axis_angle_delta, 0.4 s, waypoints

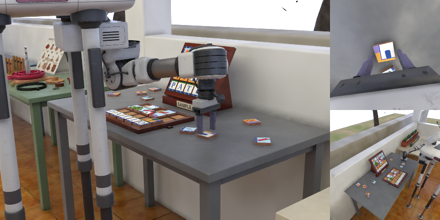R 563 5 32, 0 -1 -100, -91 -41 0, 65. Base. Camera -146 -1365 512, 36 90 -25, 93 -37 -3

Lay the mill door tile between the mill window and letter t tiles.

position: 0.1 0.0 -1.4
base: 0.0 0.0 0.0
